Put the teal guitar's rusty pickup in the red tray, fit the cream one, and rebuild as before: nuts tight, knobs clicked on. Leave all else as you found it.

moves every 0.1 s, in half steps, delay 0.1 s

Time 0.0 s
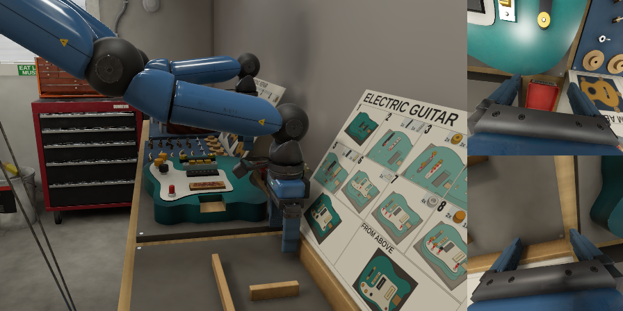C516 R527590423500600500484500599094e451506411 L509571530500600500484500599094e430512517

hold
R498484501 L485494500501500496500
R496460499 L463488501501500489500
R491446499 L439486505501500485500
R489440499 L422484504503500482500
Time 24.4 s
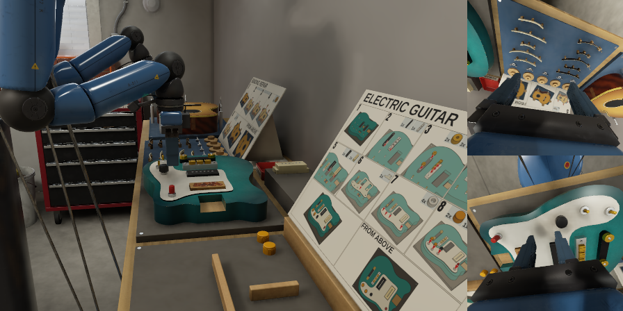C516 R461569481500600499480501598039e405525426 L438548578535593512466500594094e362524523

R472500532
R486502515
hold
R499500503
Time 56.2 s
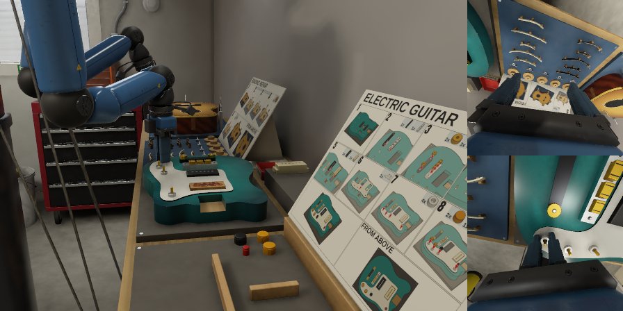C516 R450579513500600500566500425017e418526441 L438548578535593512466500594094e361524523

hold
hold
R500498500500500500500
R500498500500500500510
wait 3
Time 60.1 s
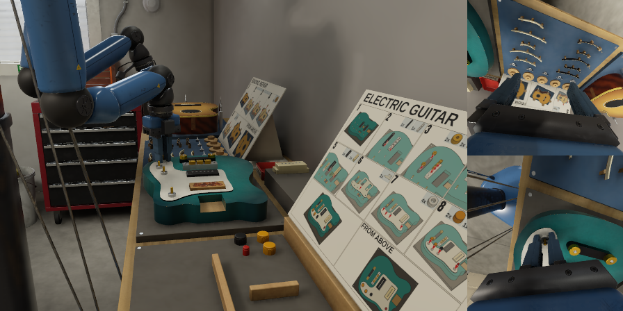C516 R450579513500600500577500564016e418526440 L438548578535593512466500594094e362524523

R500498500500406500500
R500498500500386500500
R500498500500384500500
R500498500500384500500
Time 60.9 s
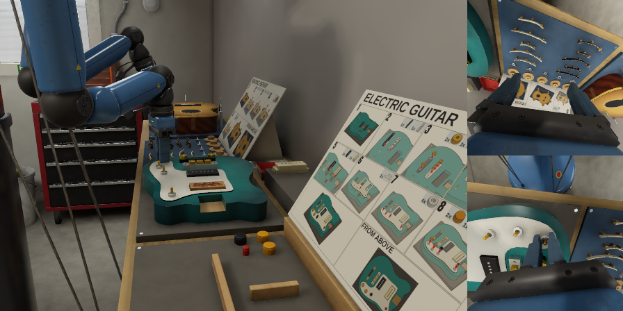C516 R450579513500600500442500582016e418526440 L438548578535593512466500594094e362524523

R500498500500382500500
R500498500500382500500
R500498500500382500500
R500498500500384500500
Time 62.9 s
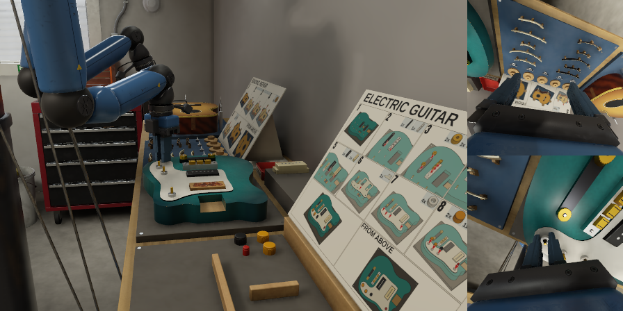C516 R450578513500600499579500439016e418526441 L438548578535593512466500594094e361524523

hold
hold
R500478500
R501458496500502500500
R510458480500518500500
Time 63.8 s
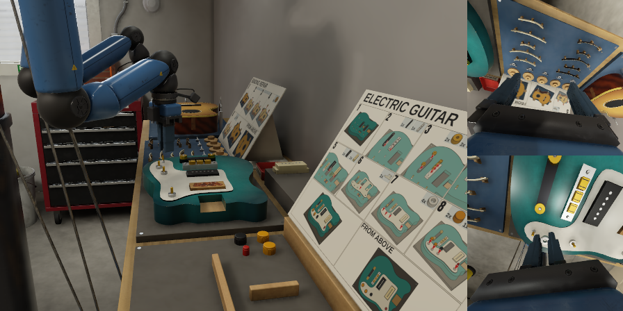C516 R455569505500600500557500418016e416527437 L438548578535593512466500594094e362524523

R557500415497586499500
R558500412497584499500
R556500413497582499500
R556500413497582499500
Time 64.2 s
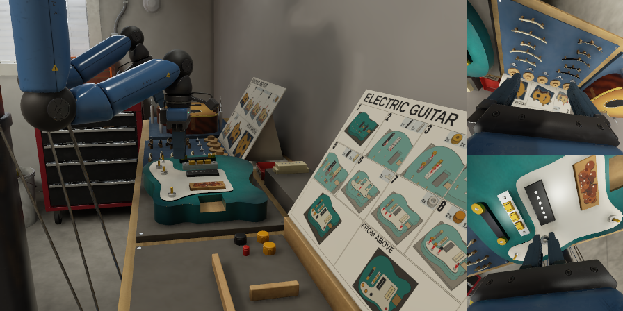C516 R468568487499600501494501400016e412526432 L438548578535593512466500594094e362523523

R558500412497582499500
R558500412498584501500
R558500412498584501500
R558500412497582499500
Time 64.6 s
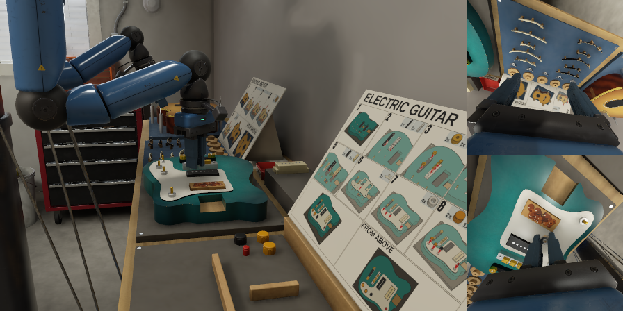C516 R480568468499600501436500423016e410526434 L438548578535593512466500594094e361523523

R558500412497582499500
R558502412497584499500
R558500412497584499500
R558500412498582501500
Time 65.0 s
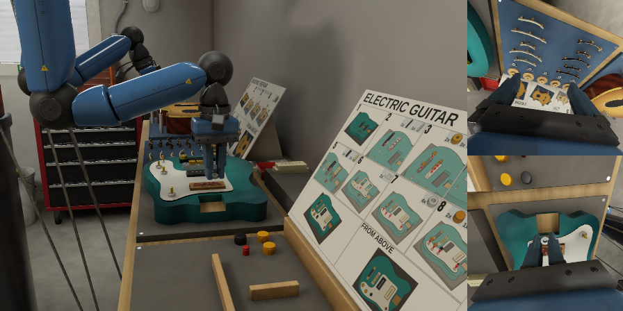C516 R493568448500600501403500477016e415527437 L438548578535593512466500594094e361523523

R558500412498582501500
R560500411498584501500
R560500411497584499500
R559502414497586499500
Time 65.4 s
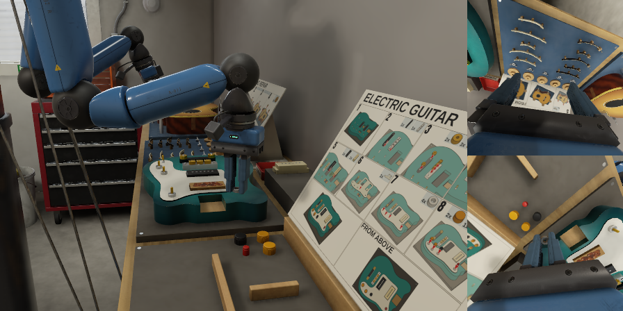C516 R505568429500600501408499539016e427526436 L438548578535593512466500594094e362523523

R557508417498592501500
R551518423500594500500
R543532432499594498500
R533558452497590499500
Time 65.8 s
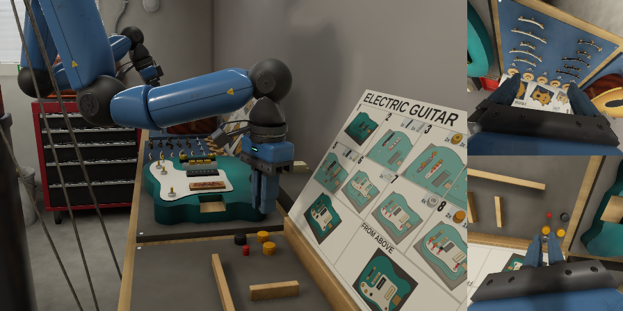C516 R517571411500600501454499589016e441523430 L438548578535593512466500594094e362523523

R521578472498584501500
R509580489498572501500
R503570497499556498500
R499550503499532498500
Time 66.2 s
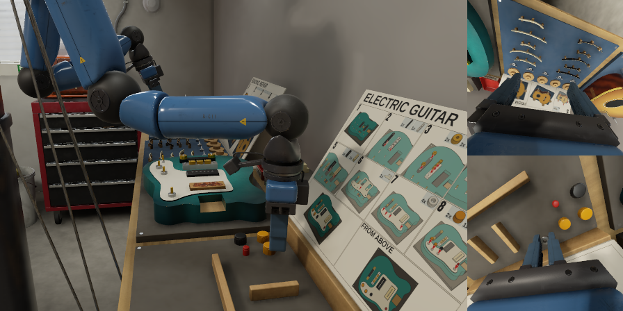C516 R522586403499600500516500599016e446521427 L438548578535593512466500594094e362523523

R499530503
hold
R500502500
hold
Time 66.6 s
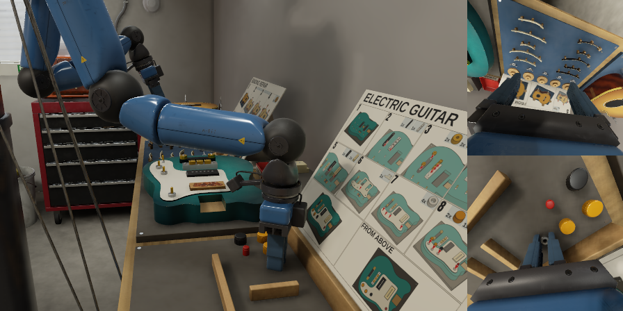C516 R522593403500600500530500595016e447521427 L438548578535593512466500594094e362523523

hold
R500500500
hold
R500500500500500500511
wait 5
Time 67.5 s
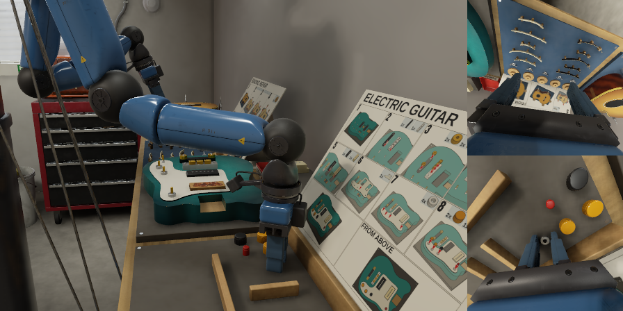C516 R522593403500600500530500595027e447521427 L438548578535593512466500594094e361524523

R500494500
R500472500
R498444501500504500500
R492420509500518500500
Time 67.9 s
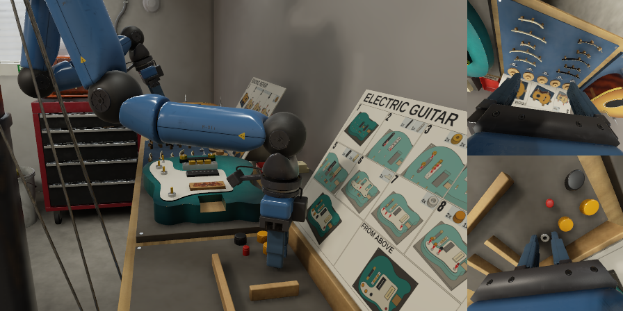C516 R522589403500600500530500595027e446521427 L438548578535593512466500594094e362524523

R482408523500534500500
R467420546500544500500
R451442568501546502500
R438470581501542502500
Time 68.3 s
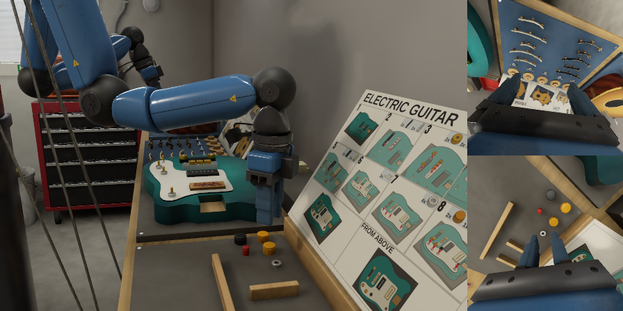C516 R517571411501600500554500584027e441523430 L438548578535593512466500594094e362523523

R433490587501538502500
R432500589501536502500
R433502591502536499500
R434502588502536499500
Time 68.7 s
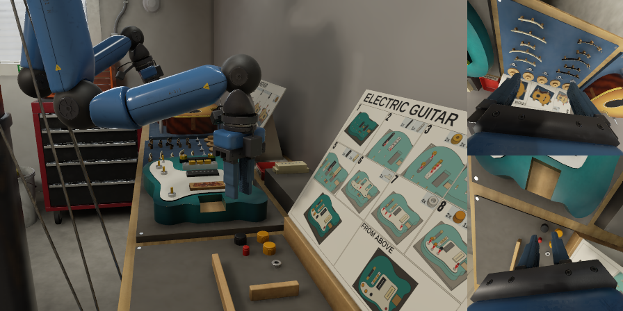C516 R503569429500600499576500565027e426526436 L438548578535593512466500594094e361524523

R434502588501536502500
R432502589501536502500
R433502591502536499500
R433502591502536499500
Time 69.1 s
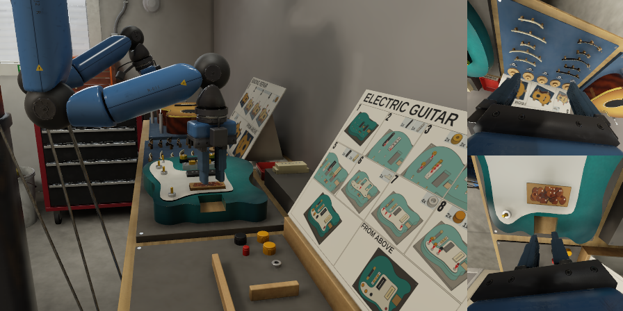C516 R488569449500600499591500542027e412526436 L438548578535593512466500594094e361524523

R432502589503536501500
R432502589503536501500
R434502588501534502500
R434502588501534502500
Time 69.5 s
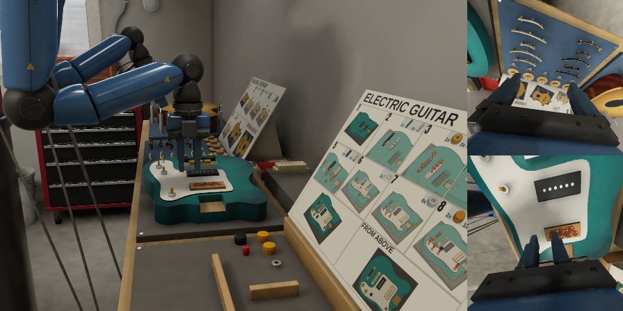C516 R473569469501600499599500517027e405526431 L438548578535593512466500594094e362524523

R434502588503536501500
R433502591503536501500
R434502588503536501500
R443502577502530499500
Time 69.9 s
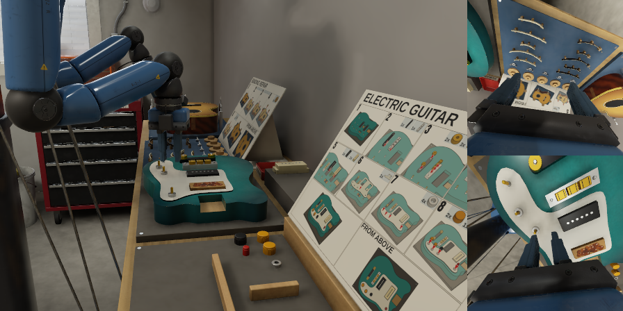C516 R459569488500600499600500490027e408526428 L438548578535593512466500594094e362524523

R453502561501524502500
R470500539501516502500
R486500521503508501500
R492502509503504501500
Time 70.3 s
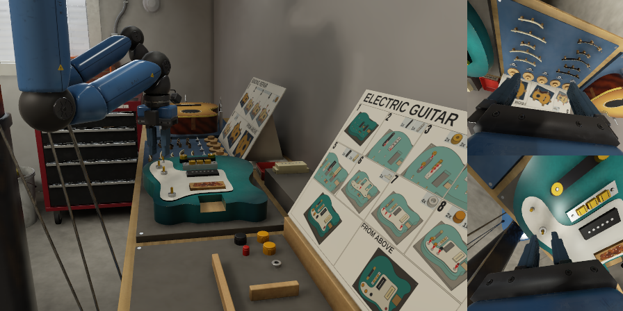C516 R451569499500600499597499475027e413526430 L438548578535593512466500594094e361524523

R497500503
hold
hold
hold
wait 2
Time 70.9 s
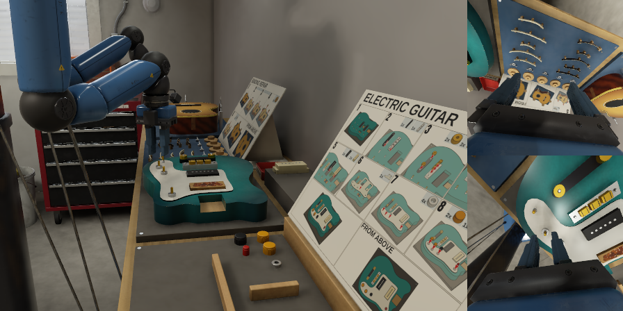C516 R450570500500600500596500474027e413526431 L438548578535593512466500594094e361523523

R500520500
R500540500
R499544498
R499536498500500500481
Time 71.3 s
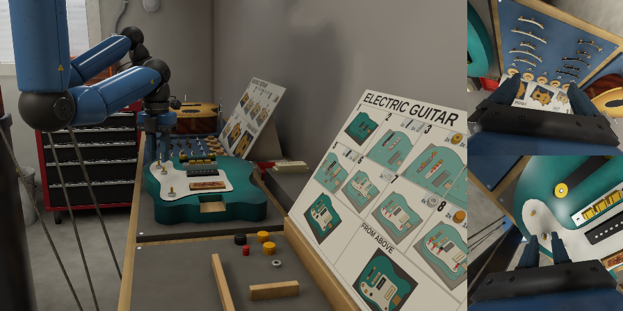C516 R450575500500600500596500474027e413526430 L438548578535593512466500594094e361524523

R500520500
hold
hold
hold
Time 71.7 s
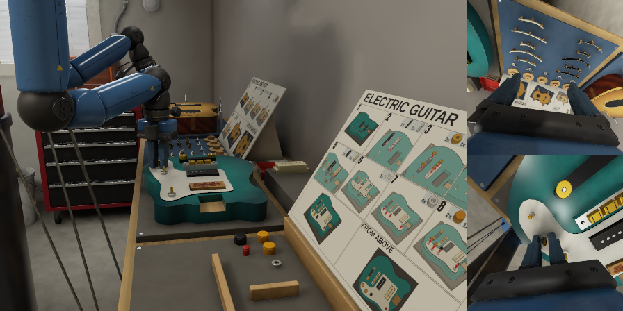C516 R450579500500600500596500474017e412526430 L438548578535593512466500594094e362523523

hold
R500500500499492498500
R500500500499450498500
R500500500500406500500
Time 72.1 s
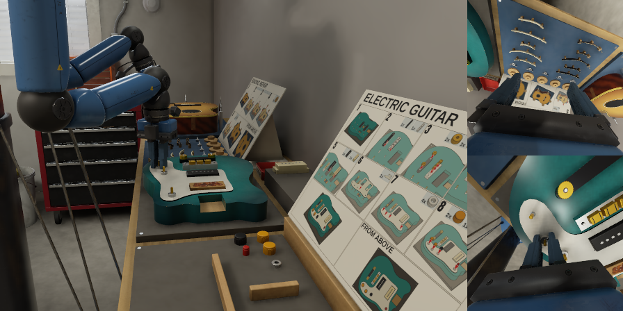C516 R450579500500600500598500481016e412526430 L438548578535593512466500594094e362523523

R500500500501386502500
R500500500500384500500
R500500500500384500500
R500500500500382500500
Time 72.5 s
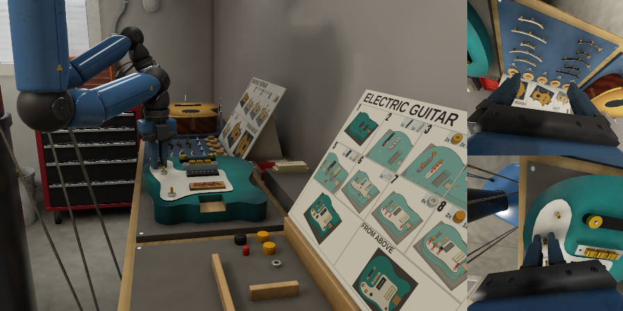C516 R450579500500600500579500561016e412526430 L438548578535593512466500594094e361523523

R500500500500382500500
R500500500500382500500
R500500500500382500500
R500500500500382500500
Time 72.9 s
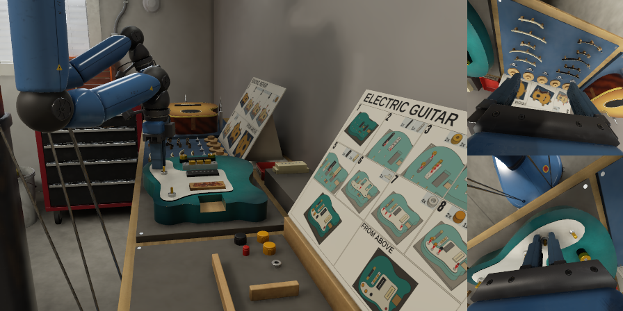C516 R450579500500600500501500600016e412526429 L438548578535593512466500594094e361523523

R500500500500384500500
R500500500500382500500
R500500500500382500500
R500500500500384500500
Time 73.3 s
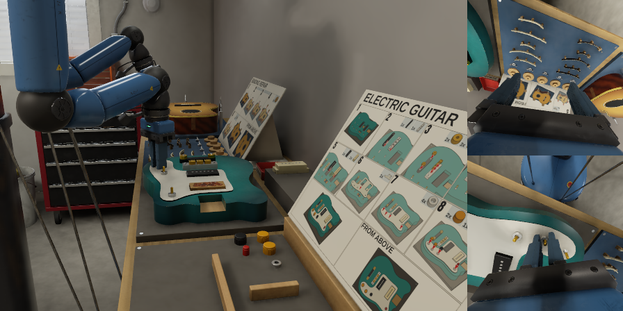C516 R450579500500600500422500563016e412526429 L438548578535593512466500594094e361523523

R500500500500382500500
R500500500500382500500
R500500500500382500500
R498500501500382500500
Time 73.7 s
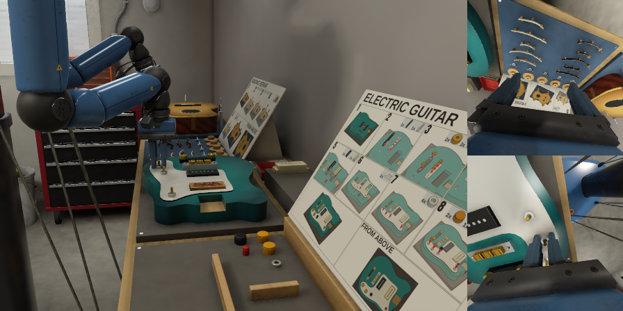C516 R450579500500600500402500479016e412526430 L438548578535593512466500594094e362524523

R498500501500382500500
R498500501500384500500
R498500501500382500500
R498500501500382500500
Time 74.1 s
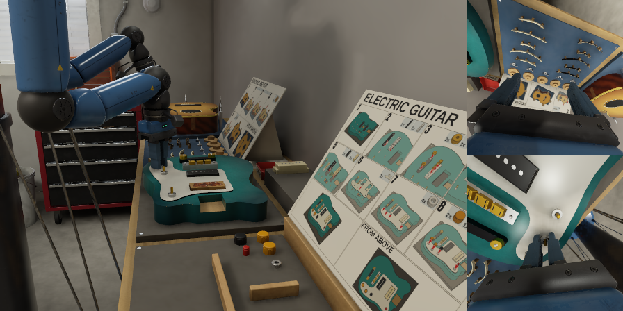C516 R450579500500600500455500411016e412526430 L438548578535593512466500594094e362523523

R498500501500382500500
R498500501500384500500
R498500501500382500500
R498500501501390502500
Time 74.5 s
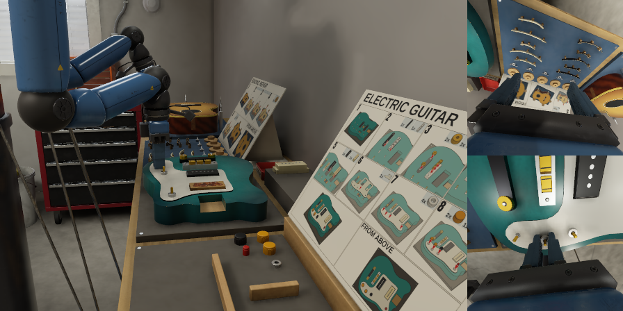C516 R450579500500600500542500409016e412526430 L438548578535593512466500594094e362523523

R498500501501432502500
hold
hold
R500500500500500500500
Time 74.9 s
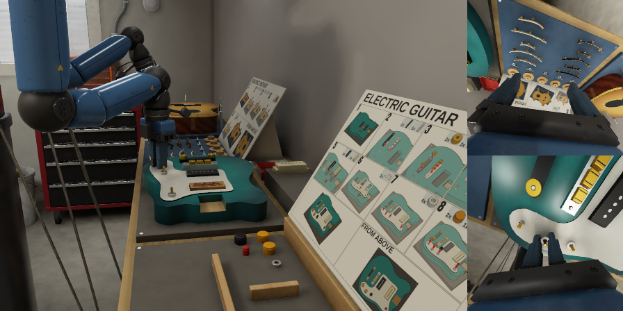C516 R450579500500600499575500434016e412526430 L438548578535593512466500594094e361523523

hold
R498500501500500500511
hold
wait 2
R500498500500508500500
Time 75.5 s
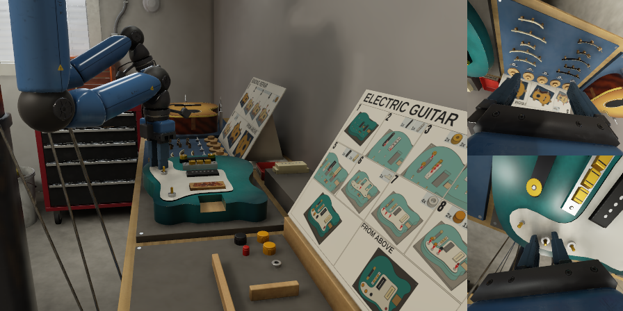C516 R450579500500600499575500434027e412526430 L438548578535593512466500594094e361524523

R500498500500550500500
R502500499500596500500
R502500499500614500500
R500500500500616500500
